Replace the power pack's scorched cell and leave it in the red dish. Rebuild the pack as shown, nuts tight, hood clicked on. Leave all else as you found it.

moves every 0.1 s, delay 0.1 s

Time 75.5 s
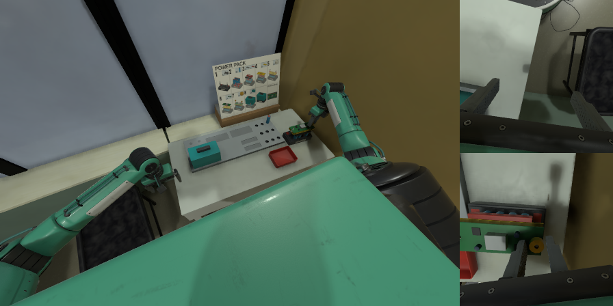C557 R619662410500600500584500554030e615613318 L430664318500600499408500460110e369615248

R499498499500499500471
hold
R500499499500500500500
hold
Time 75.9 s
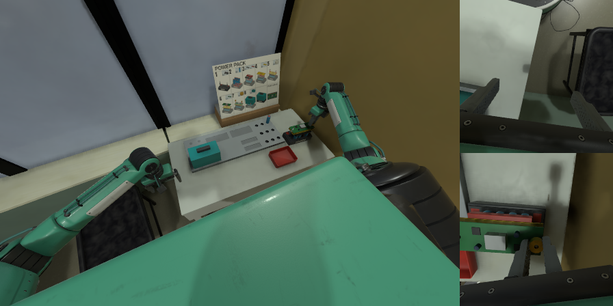C557 R619662411500600500584500554020e615613318 L430664318500600499408500460110e370615248

R499499499500496500500
R499499499500476500500
R499499499500454500500
R500499499500443500500
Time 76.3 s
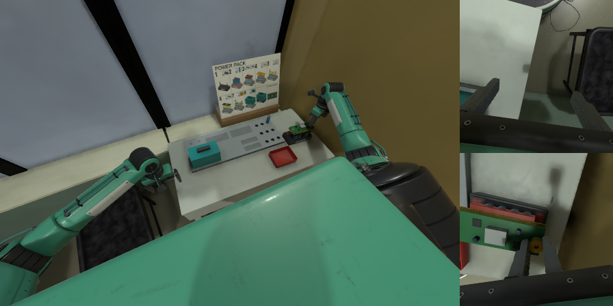C557 R619662411500600500560500580020e617611318 L430664318500600499408500460110e369615248

R500499499500441500500e513484501
R500499499500441500500
R499499499500442500500
R499499499500442500500
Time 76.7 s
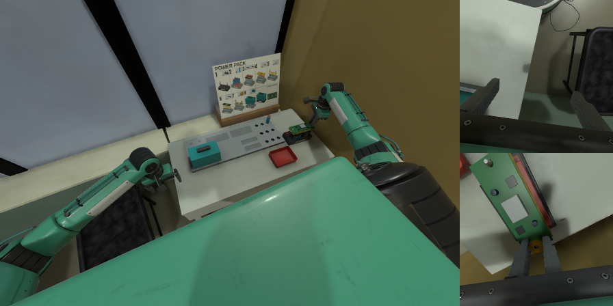C557 R619663411500600500477500597020e622605318 L430665318500600499408500460110e370615248

R499499500500442500500
R499499500500441499500
R499499500500441499500
R499499499500441500500
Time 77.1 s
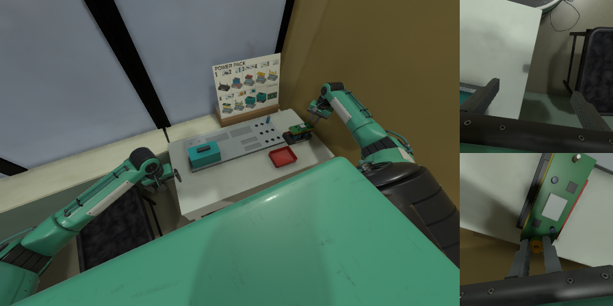C557 R619662411500600500411500545020e625600318 L430665318500600499408500460110e369615248

R499499499500442500500
R499499500500442500500
R499499500500441500500
R499499500500441500500
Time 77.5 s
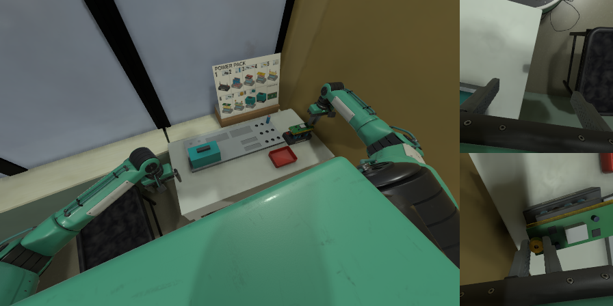C557 R619662411500600499408500460020e627596319 L430665318500600499408500460110e369615248

R499499500500442500500
R499499500500442500500
R499499499501445500500
R499499499501465500500
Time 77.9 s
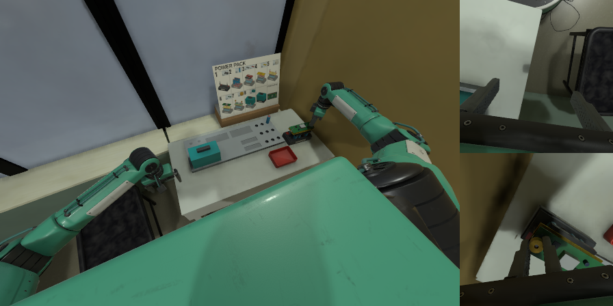C557 R619662411500600500470499405020e629593319 L430665318500600499408500460110e369615248

hold
hold
hold
R498499500500500499510
hold
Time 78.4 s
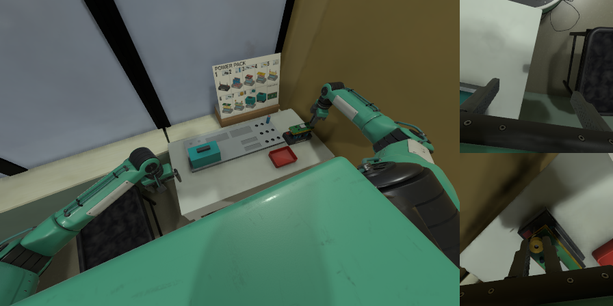C557 R619662410500600499480499402020e629593319 L430665318500600499408500460110e369615248

hold
hold
R500498498501513500500
R500498498501536500500
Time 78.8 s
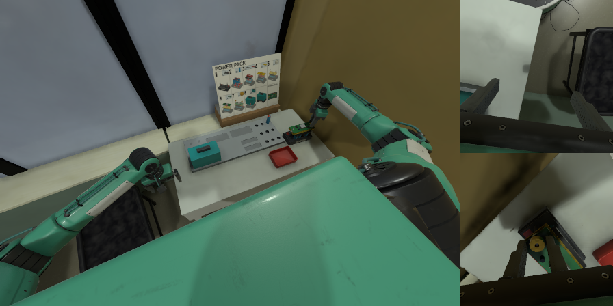C557 R619663411500600500473500404030e629593319 L430665318500600499408500460110e369615248

R500498499500553501500
R500498499500558501500
R500498498500558500500e496506501
R499499498500558500500
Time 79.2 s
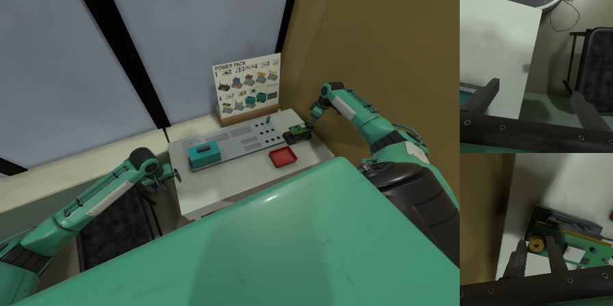C557 R619662411500600500411500454030e628596318 L430665318500600499408500460110e369615248

R500499499500558500500
R500499499500559500500
R500498499500559500500
R499498498500558500500
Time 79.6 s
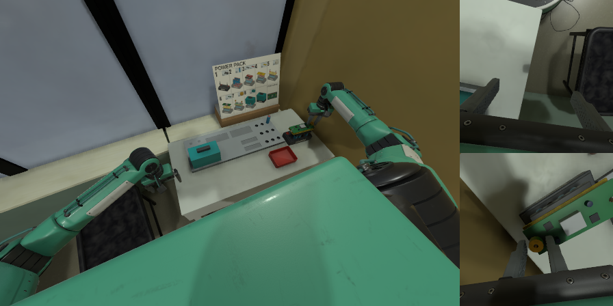C557 R619663411500600500404500528030e625600318 L430665318500600499408500460110e369615248

R500498498500558500500
R499499498501558500500
R500499498500558500500
R499499499500558500500e490510502
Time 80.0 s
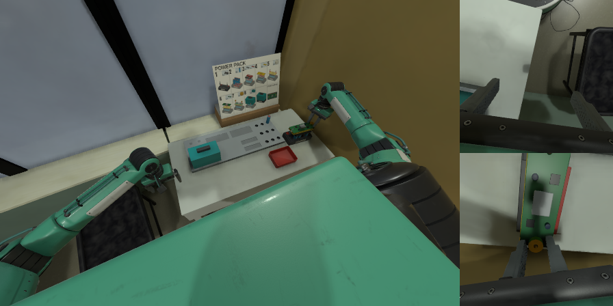C557 R619663410500600500470500595030e622605317 L430665318500600499408500460110e369615248

R499498499500559500500
R499499499500559500500
R500499499500558500500
R500498499500558499500
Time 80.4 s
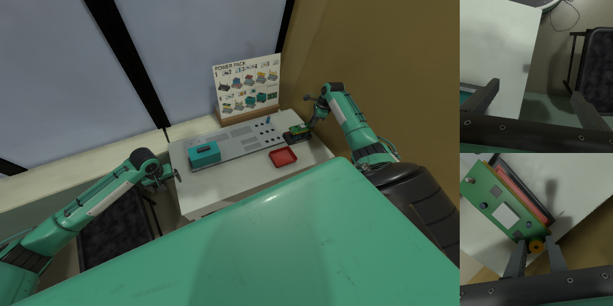C557 R619663411500600499545501589030e618610318 L430665318500600499408500460110e369615248

R500499498500545499500
R500499498501522500500
hold
hold
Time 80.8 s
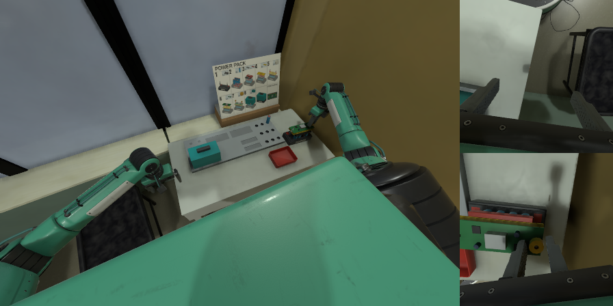C557 R619663410500600500583500555030e615613317 L430665318500600499408500460110e370615248

hold
R499498499500500499471
hold
R499498499500500500500
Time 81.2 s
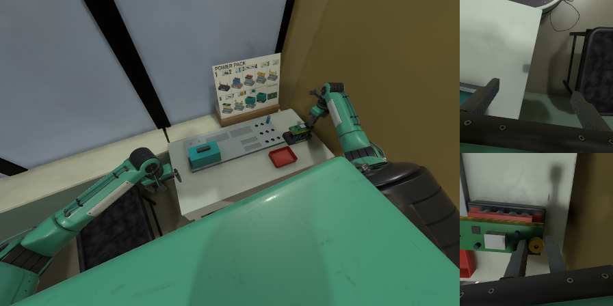C557 R619663411501600500583500555020e615613318 L430665318500600499408500460110e370615248

hold
R499498499500487500500
R499498499500464500500e509489502
R499498499500447500500
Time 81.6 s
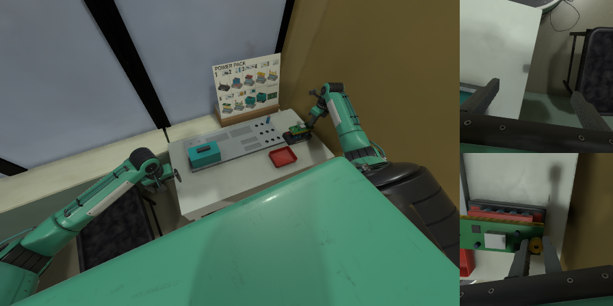C557 R619663411500600500574500567020e617611317 L430665318500600499408500460110e369615248

R499498499500442500500
R499498499500442500500
R499498499500442500500
R499498499500442500500
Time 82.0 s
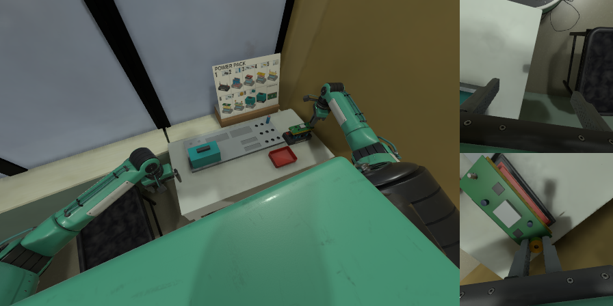C557 R619663411500600500498500600020e622606317 L430665318500600499408500460110e369615248

R498498499499442500500
R498498499499442500500
R498498499500442500500
R499498498500442500500
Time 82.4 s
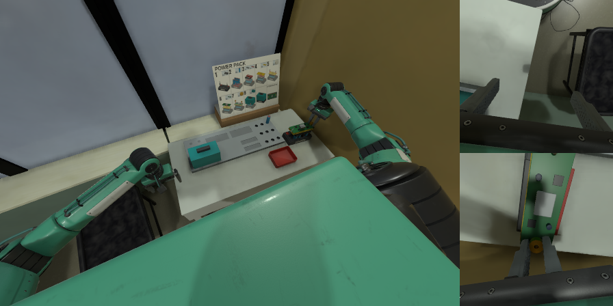C557 R619663411500600500416500555020e625601318 L430665318500600499408500460110e369615248

R499498498500442499500
R498498498500442499500
R498498498500442499500
R498498498499442499500
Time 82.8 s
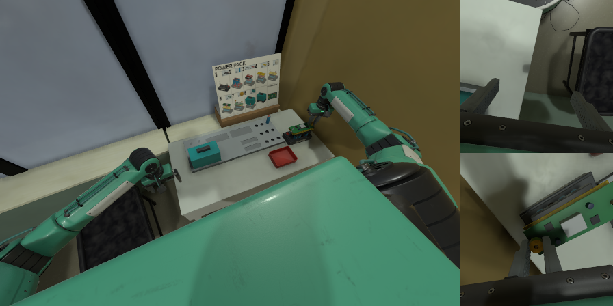C557 R619663411500600500404500471020e627597318 L430665318500600499408500460110e369615248

R498498498499442499500
R498498498500442500500
R498498498500442500500
R498498498500454500500
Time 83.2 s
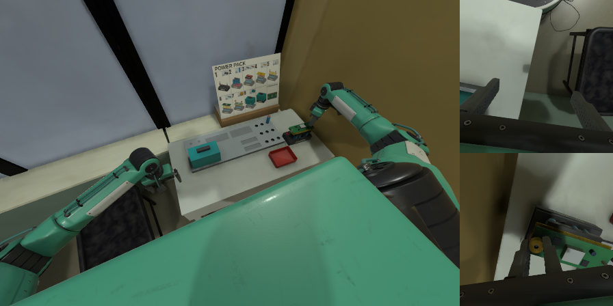C557 R619663410500600500460500408020e629593319 L430665318500600499408500460110e369615248

R498498498500477500500
hold
hold
R498498498500501500510
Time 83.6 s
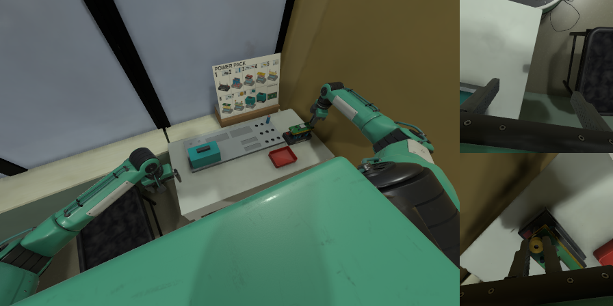C557 R619663410500600500479500402020e629593319 L430665318500600499408500460110e369615248

hold
hold
hold
R500499499500504500500
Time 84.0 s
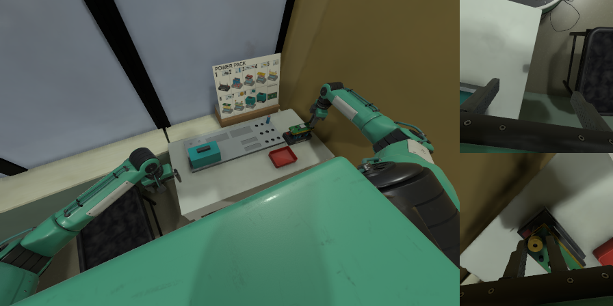C557 R619662410500600500479500402030e629593319 L430665318500600499408500460110e370615248

R500499499500524500500
R500498499500546500500
R500498499500556500500e496505501
R500499498500558500500
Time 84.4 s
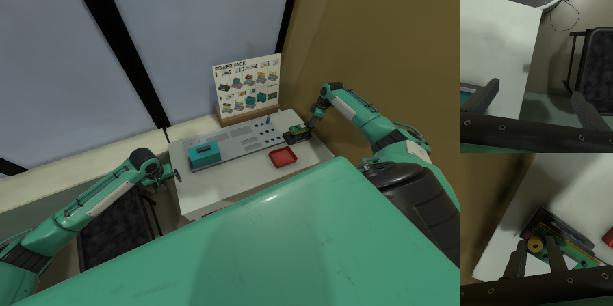C557 R619663411500600499430500429030e628594319 L430665318500600499408500460110e369615248

R500498499500559500500
R499499499500559500500
R499499499500558500500
R500499498500558500500
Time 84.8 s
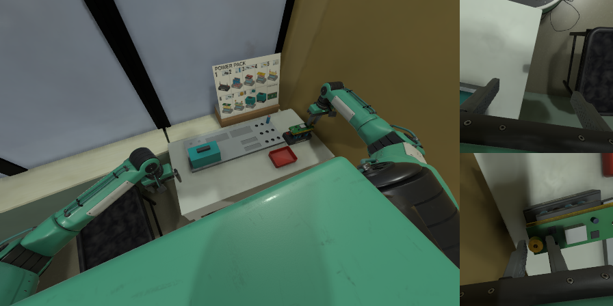C557 R619663411500600499400500498030e626598318 L430665318500600499408500460110e369615248

R500498498501558500500
R500498498501558499500
R499498498500559500500
R499499499500559500500
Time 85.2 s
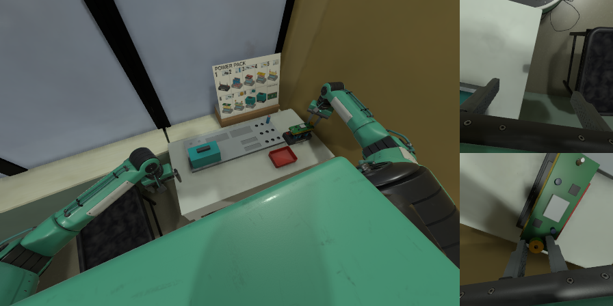C557 R619662411500600500434500575030e624603318 L430665318500600499408500460110e369615248

R500499499500558500500
R500499499501558500500
R500499498500558500500e490511500
R499498498500558500500
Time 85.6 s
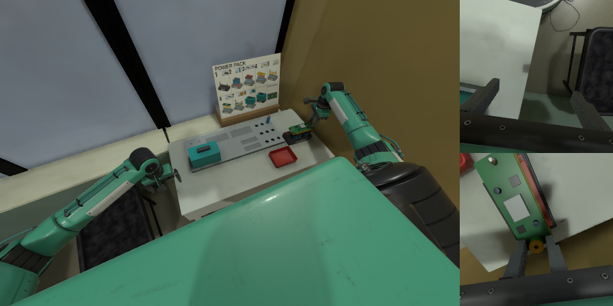C557 R619663411500600500515500599030e620608317 L430665318500600499408500460110e369615248

R499498499500558500500
R500499499500554499500
R500499498500534499500
hold
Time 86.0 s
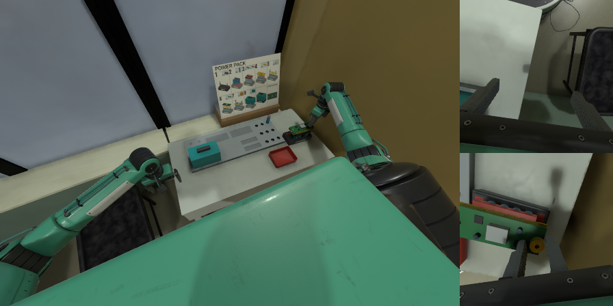C557 R619662411500600499582500558030e615613318 L430665318500600499408500460110e370615248

hold
R500498499500500500500
hold
R499499499500500500471
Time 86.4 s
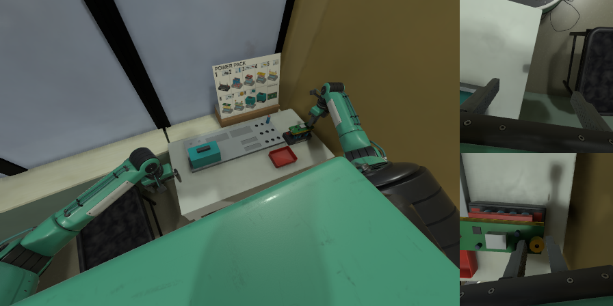C557 R619662411500600499584500554030e615613318 L430665318500600499408500460110e369615248

hold
hold
hold
R499498498501496500500
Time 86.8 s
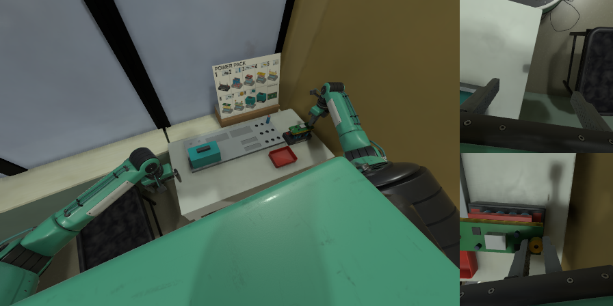C557 R619662411500600499584500554020e615613318 L430665318500600499408500460110e369615248

R499498498500476500500
R499498499500454500500e511487501
R499498499500443500500
R500498499500441500500
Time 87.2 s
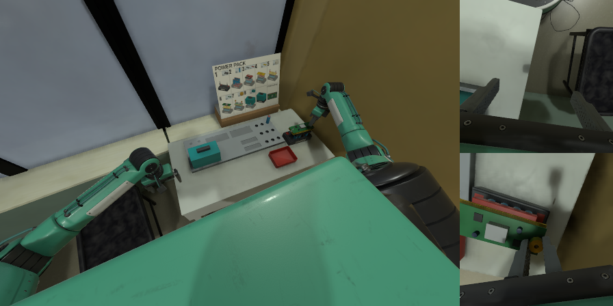C557 R619662411500600500552500586020e619609318 L430665318500600499408500460110e369615248

R500498499500441500500
R499498500500441499500
R499498500500442500500
R499498500500442500500
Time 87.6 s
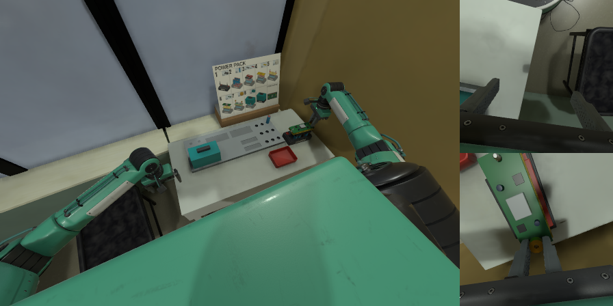C557 R619662411500600500467501594020e623604318 L430665318500600499408500460110e369615248

R499498500500441500500
R499498500500441500500
R499498500500442500500
R499498500500442500500
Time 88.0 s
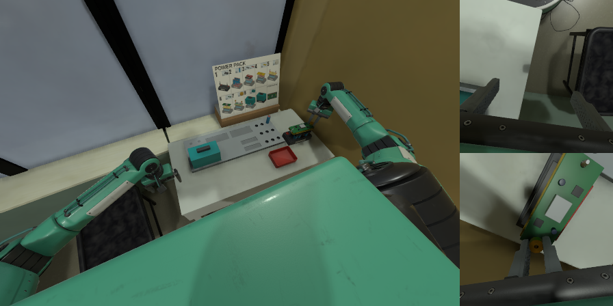C557 R619662411500600499403500525020e626599319 L430665318500600499408500460110e369615248

R499498499500441500500
R498498499500441500500
R498498499500442500500
R498498499500442500500
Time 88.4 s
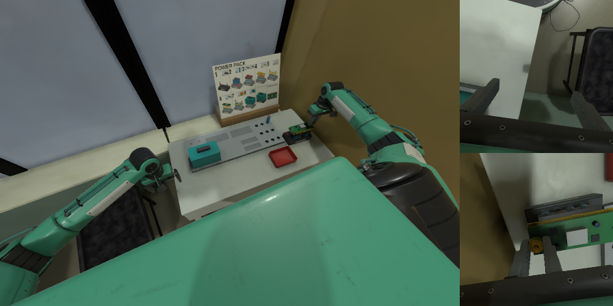C557 R619662411500600499413500450020e628595319 L430665318500600499408500460110e369615248

R498498499500441500500
R498498499500445500500
R498498499500466500500
R498498499500487500500
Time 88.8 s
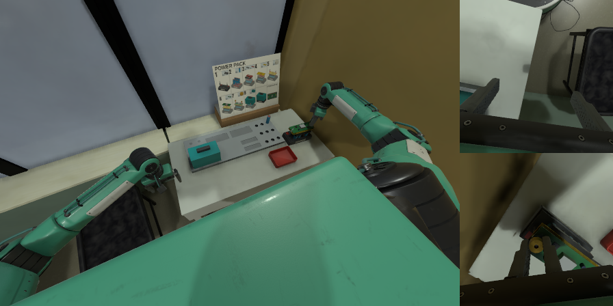C557 R619662411500600499476499403020e629593319 L430665318500600499408500460110e369615248

hold
hold
R498498499501501500510
hold
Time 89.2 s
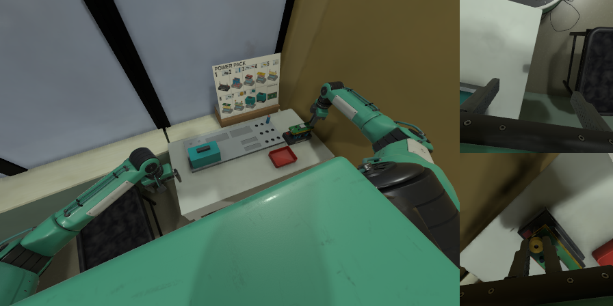C557 R619662411500600500481500402021e629592319 L430665318500600499408500460110e369615248

hold
hold
R500499499500504500500
R500499499500524500500
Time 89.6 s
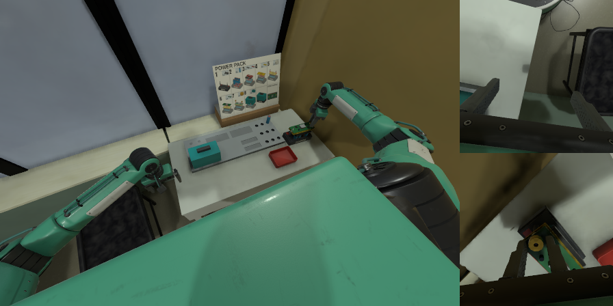C557 R619662411500600500478500402030e629593319 L430665318500600499408500460110e369615248

R500498499500546500500
R500498499500557500500e496505502
R500498498500558500500
R500498498500558500500
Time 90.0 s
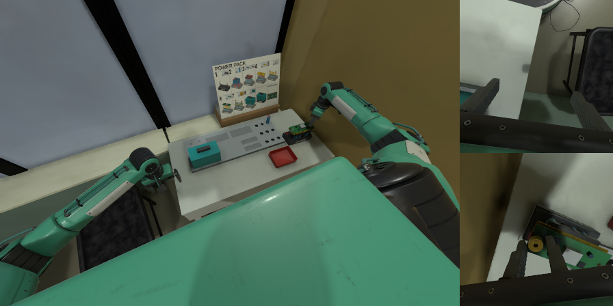C557 R619662411500600500423500436030e628594319 L430665318500600499408500460110e369615248

R500499498500558500500
R500499499500559500500
R500499499500559500500
R500499499501558500500
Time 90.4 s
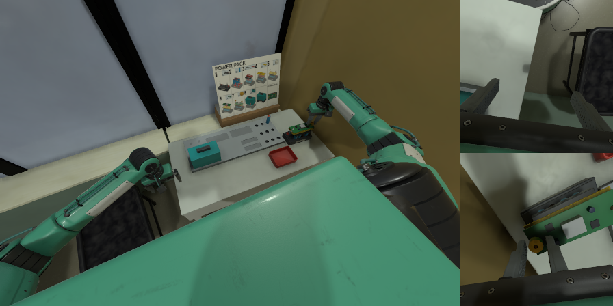C557 R619662411500600499404500528030e626598318 L430665318500600499408500460110e369615248

R499499498501558500500
R499498498500558500500
R499498498500558500500
R500498499500558500500
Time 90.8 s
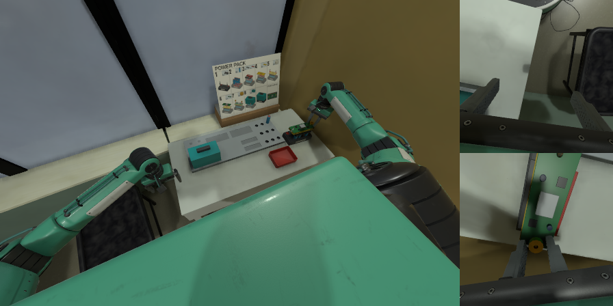C557 R619662411500600499450500587030e623603318 L430665318500600499408500460110e369615248

R500499499500558500500e491509501
R500499499500559500500
R499499498501559500500
R499499498501558500500
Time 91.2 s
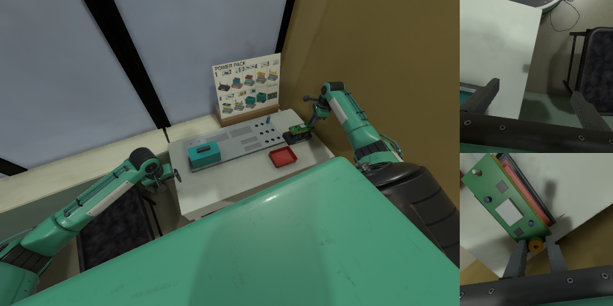C557 R619662411500600499535501594030e619608318 L430665318500600499408500460110e369615248

R500498498500554500500
R500498499500534500500
R499499499500512499500
R499499499
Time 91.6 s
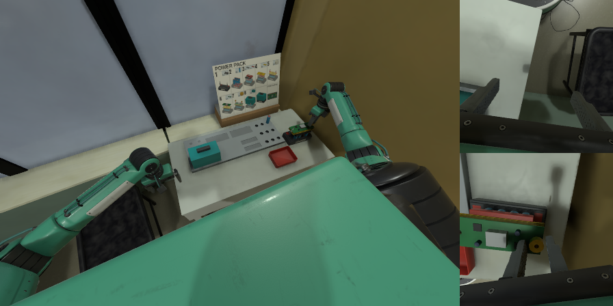C557 R619662411500600500583500555030e616612318 L430665318500600499408500460110e370615248

hold
R500498499500500500471
hold
hold
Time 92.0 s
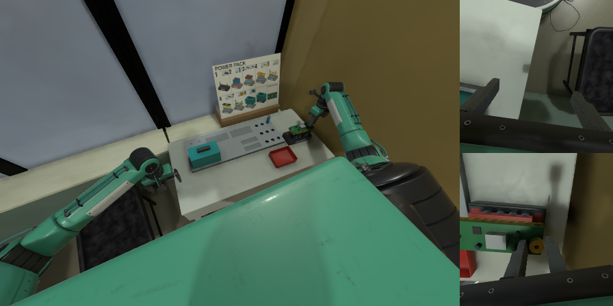C557 R619662411500600500583500555020e616612318 L430665318500600499408500460110e370615248

hold
R499498498500496500500
R499498498500476500500
R499498498500454500500
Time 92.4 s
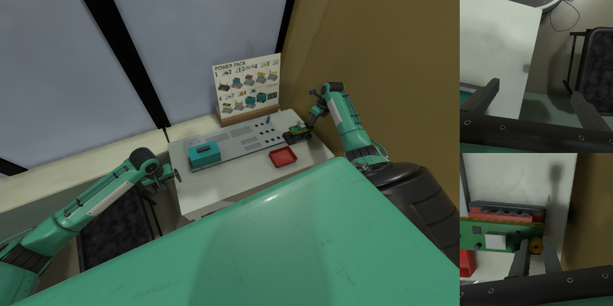C557 R619662411500600500574500567020e617611318 L430665318500600499408500460110e369615248

R499498499500443500500
R499498499500442500500
R499498499500442500500e511485502
R500498499500442500500
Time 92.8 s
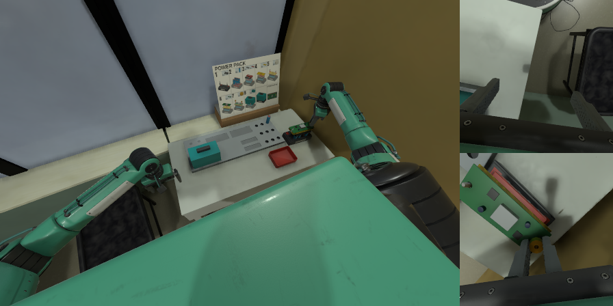C557 R619662411500600500509500600020e622605318 L430665318500600499408500460110e369615248

R500498499500441500500
R500498499500441500500
R499498499500442500500
R499498499500442500500
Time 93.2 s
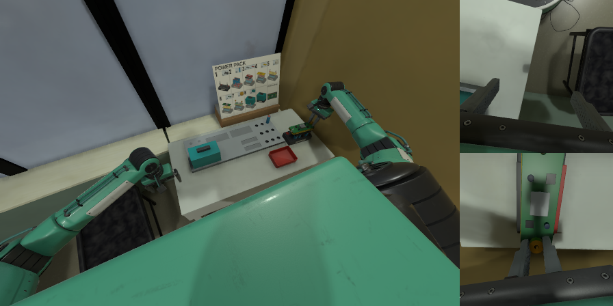C557 R619662411500600500429500571020e625600318 L430665318500600499408500460110e369615248

R499498499500442500500
R499498499500442500500
R499498499500441500500
R499498499500441500500
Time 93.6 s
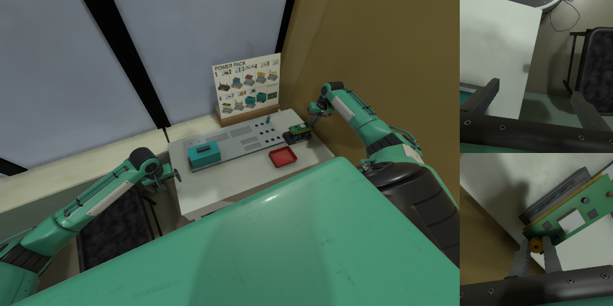C557 R619662411500600499400500491020e627596318 L430665318500600499408500460110e369615248

R499498499500442500500
R499498499500442500500
R499498499500442500500
R499498499500446500500
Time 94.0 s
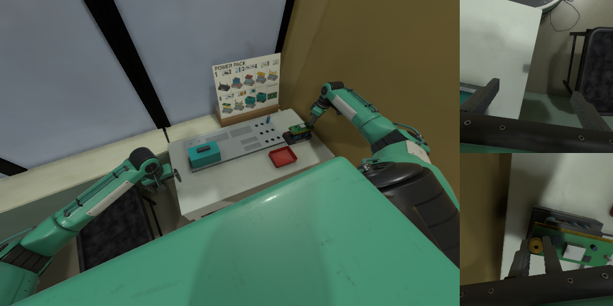C557 R619662411500600499452499412020e629593319 L430665318500600499408500460110e369615248

R499498499500466500500
R499498499500487500500
hold
hold
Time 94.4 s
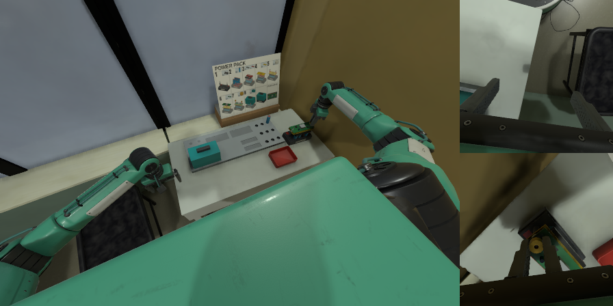C557 R619662411500600499481499402020e629592319 L430665318500600499408500460110e369615248

R499498499500501500510
hold
hold
hold
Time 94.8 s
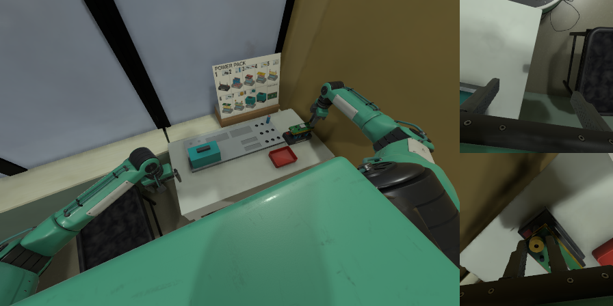C557 R619662411500600499480499402030e629592319 L430665318500600499408500460110e369615248

R500499498501504500500
R500499498501522500500
R500498499500541500500
R499498499500550500500
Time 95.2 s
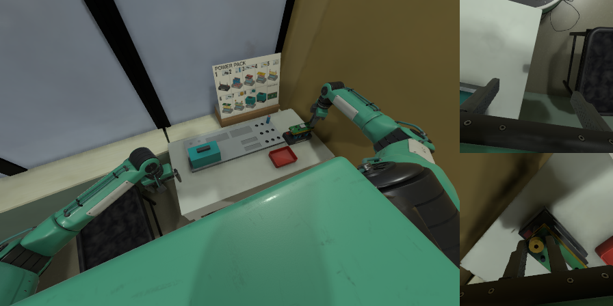C557 R619662411500600500459500409030e629593319 L430665318500600499408500460110e369615248

R499498499500552500500
R500499498500553500500e496505502
R500499498500553500500
R499498499500552500500
